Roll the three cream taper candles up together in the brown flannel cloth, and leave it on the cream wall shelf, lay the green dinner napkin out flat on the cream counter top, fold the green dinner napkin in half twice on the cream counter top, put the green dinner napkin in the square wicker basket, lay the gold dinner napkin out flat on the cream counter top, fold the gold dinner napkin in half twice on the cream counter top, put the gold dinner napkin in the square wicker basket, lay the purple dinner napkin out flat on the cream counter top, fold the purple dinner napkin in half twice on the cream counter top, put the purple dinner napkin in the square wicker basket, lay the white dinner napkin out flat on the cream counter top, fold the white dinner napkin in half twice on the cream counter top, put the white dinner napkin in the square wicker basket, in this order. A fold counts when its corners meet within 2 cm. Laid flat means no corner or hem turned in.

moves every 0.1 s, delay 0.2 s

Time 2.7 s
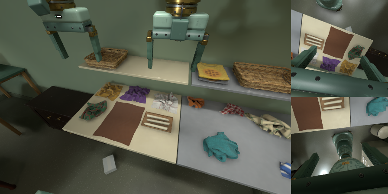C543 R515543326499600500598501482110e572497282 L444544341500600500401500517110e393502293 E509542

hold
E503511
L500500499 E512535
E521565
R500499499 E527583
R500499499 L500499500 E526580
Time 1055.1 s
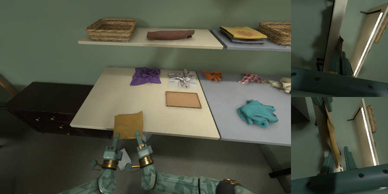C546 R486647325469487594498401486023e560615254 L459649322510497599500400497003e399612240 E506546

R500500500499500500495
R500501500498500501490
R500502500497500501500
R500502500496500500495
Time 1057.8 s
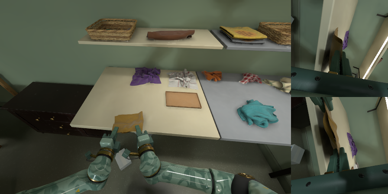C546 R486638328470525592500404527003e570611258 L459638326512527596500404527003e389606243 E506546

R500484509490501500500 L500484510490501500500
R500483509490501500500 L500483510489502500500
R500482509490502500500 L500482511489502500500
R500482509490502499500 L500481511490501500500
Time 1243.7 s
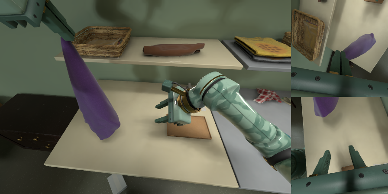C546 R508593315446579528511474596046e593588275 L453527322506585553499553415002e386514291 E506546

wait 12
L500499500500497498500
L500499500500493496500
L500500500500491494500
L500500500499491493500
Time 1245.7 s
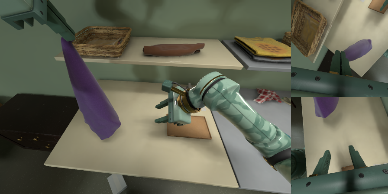C546 R508593315446579528511474596046e593588275 L453527323507584553521551416002e385513290 E506546

L500499500500486491500
L500500500500486490500
L500500500500486490500
L500499501500485490500
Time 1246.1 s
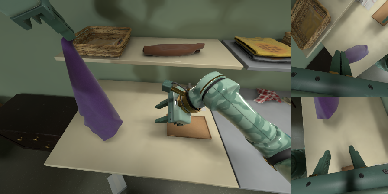C546 R508593315446579528511474596046e593588275 L453527323507584554544546423002e384512289 E506546

L500499501499484490500
L501500501499484489500
L500500501500485489500
L500500500500485489500
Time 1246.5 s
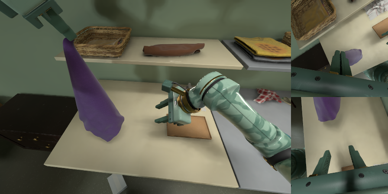C546 R508593315446579528511474596046e593588275 L453527324508583555567537435002e383511287 E506546

L500499500500484489500
L500499501500484489500
L500499501499484490500
L500499500499485490500
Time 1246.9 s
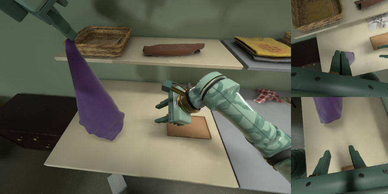C546 R508593315446579528511474596046e593588275 L453527324508582557585524454002e383510286 E506546

L500499500500485490500
L500500501500485490500
L500500501500485490500
L500500500500486490500
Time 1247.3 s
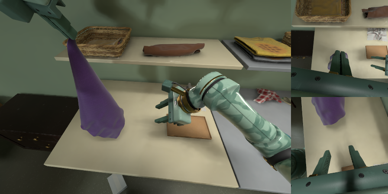C546 R508593315446579528511474596046e593588275 L453527325507581558596510475002e382508284 E506546

L501499500500487490500
L501499500499487490500
L500500501499486490500
L501500501499486489500
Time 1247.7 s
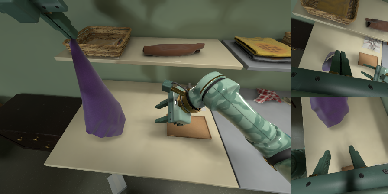C546 R508593315446579528511474596046e593588275 L453527325507580559600495495002e382507283 E506546

L501499500499485489500
L501499500499485489500
L501499500499485489500
L501499501500485488500
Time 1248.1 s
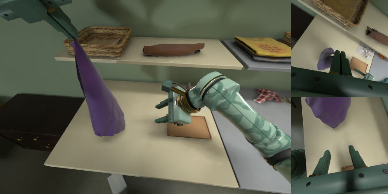C546 R508593315446579528511474596046e593588275 L453527325507580559596479517002e382506282 E506546

L502499501500485488500
L502500500499485489500
L502500500499486489500
L502500501499486489500
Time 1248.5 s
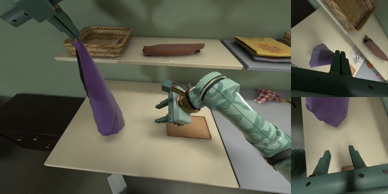C546 R508593315446579528511474596046e593588275 L454527326507580560585463539002e382504281 E506546

L501500501499485489500
L501499500499486489500
L501499500500486489500
L501499500500486490500
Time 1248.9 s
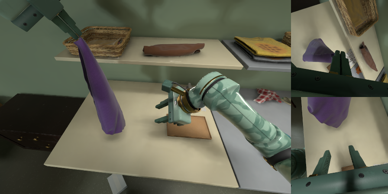C546 R508593315446579528511474596046e593588275 L455527326507580560567452556002e383503280 E506546

L501499500499487490500
L501499500499488491500
L501500500499489491500
L501500500500489492500
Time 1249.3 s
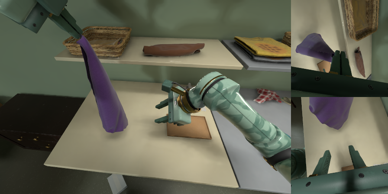C546 R508593315446579528511474596046e593588275 L455527327507579561546444568002e383501279 E506546

L501499500500490493500
L501499500500491493500
L501500500499493494500
L500500500499494495500
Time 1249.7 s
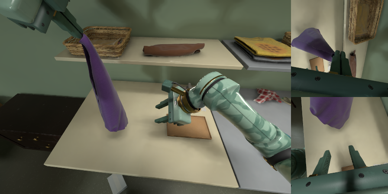C546 R508593315446579528511474596046e593588275 L455527327507579561528440575002e383500278 E506546

hold
hold
hold
hold
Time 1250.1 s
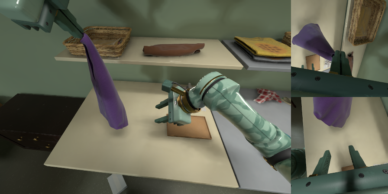C546 R508593315446579528511474596046e593588275 L455527327507579561519439577002e383499277 E506546

hold
hold
hold
hold
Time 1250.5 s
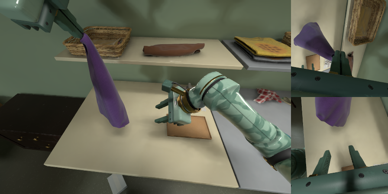C546 R508593315446579528511474596046e593588275 L455527327507579561519439577002e383499277 E506546

hold
hold
hold
hold
